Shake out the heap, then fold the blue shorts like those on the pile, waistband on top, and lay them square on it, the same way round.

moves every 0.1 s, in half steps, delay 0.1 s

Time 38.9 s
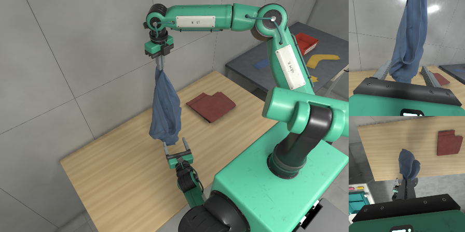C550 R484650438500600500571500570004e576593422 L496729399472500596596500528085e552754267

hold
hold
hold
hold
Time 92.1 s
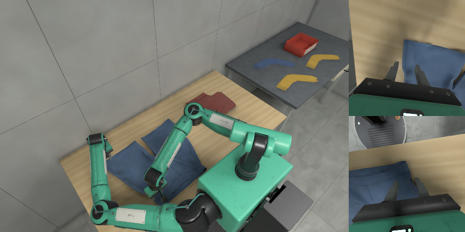C550 R474801360500600500426500432046e523720435 L394801412499600500573501569045e422757324

R502530499 L501528497
R503532497 L501532497
R503534497 L501534497
R504536498 L501536497
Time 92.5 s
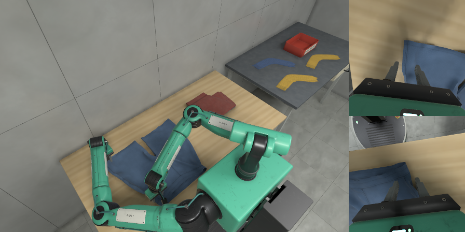C550 R474808359500600500426500432046e523723433 L393808412500600500573501569045e423759324

R504538498 L502536499
R502538499e500534496 L501536497
R502534499e504550500 L501534497
R504532498e504550500 L501530497
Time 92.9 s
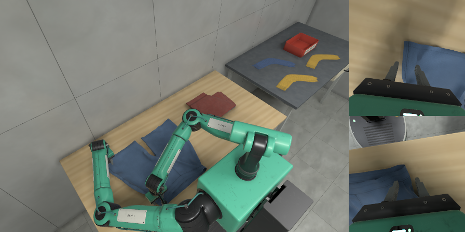C550 R474816359500600500426500432046e522729432 L393816411500600500573501569045e424762324

R504528498e500534496 L501528497
R502520499e500520496 L499520498
R502514499 L502512499502500499500
L504504500
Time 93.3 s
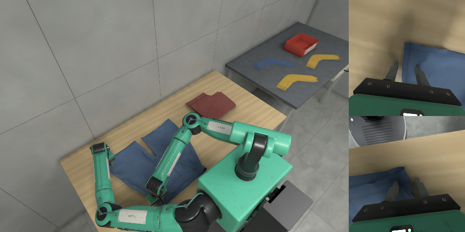C550 R474822359500600500426500432046e523736432 L392822411500600500573501569045e425765324

hold
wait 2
L502498499
R502502499 L502502499
R503504501 L502504499
